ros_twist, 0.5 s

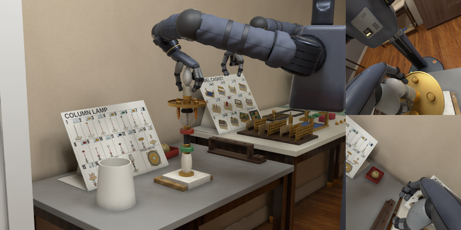R 432 -209 387, 0 0 -100, 98 -21 0, 44, tips 15 18 125, 24 77 126, 7 77 126, -10 40 66, -22 39 59. L 483 121 358, 0 1 -100, 98 21 0, 34, tips 15 -22 125, 24 -71 125, 6 -71 125, -10 -40 60, -22 -40 54. Base. Camera -209 1562 560, 45 -87 -19, -89 -46 0

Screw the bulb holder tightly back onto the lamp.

right_twist: {linear: {x: 0.000, y: 0.000, z: 0.000}, angular: {x: 0.00, y: 0.00, z: 0.00}}
right_gripper: {position: 0.044}
right_thumb: {thumb_x: 0.000, thumb_y: 0.000, thumb_z: 0.000}
right_index: {index_x: 0.000, index_y: 0.000, index_z: 0.000}
right_middle: {middle_x: 0.000, middle_y: 0.000, middle_z: 0.000}
right_ring: {ring_x: 0.000, ring_y: 0.000, ring_z: 0.000}
right_little: {little_x: 0.000, little_y: 0.000, little_z: 0.000}
left_twist: {linear: {x: -0.001, y: 0.001, z: 0.001}, angular: {x: -0.01, y: -0.01, z: 2.07}}
left_gripper: {position: 0.035}
left_thumb: {thumb_x: 0.000, thumb_y: 0.000, thumb_z: 0.000}
left_index: {index_x: 0.000, index_y: 0.000, index_z: 0.000}
left_middle: {middle_x: 0.000, middle_y: 0.000, middle_z: 0.000}
left_ring: {ring_x: 0.000, ring_y: 0.001, ring_z: 0.004}
left_little: {little_x: 0.002, little_y: 0.003, little_z: 0.010}
cmd_vel: {linear: {x: 0.000, y: 0.000}, angular: {z: 0.000}}
